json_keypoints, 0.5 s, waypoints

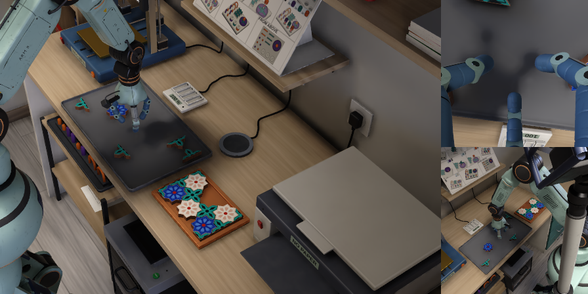R 431 102 63, 0 -1 -100, 32 95 -1, 51, tips 0 -34 146, 29 17 146, -29 17 147. Base. Camera -239 -1265 1372, 43 59 -68, 82 -57 3
{"arm": {"points": [431.1, 102.9, 182.7, 419.6, 67.9, 63.0, 442.6, 135.6, 62.4], "thumb": [0.0, -33.6, 146.2], "index": [29.4, 16.6, 146.3], "middle": [-29.3, 17.0, 146.6]}, "base": [0.0, 0.0, 0.000]}

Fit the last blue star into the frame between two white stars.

{"arm": {"points": [442.0, 214.5, 169.7, 435.1, 179.7, 49.7, 448.1, 249.6, 49.8], "thumb": [0.0, -34.0, 146.3], "index": [29.0, 16.6, 146.2], "middle": [-29.0, 16.9, 146.6]}, "base": [-0.1, 0.1, 0.000]}
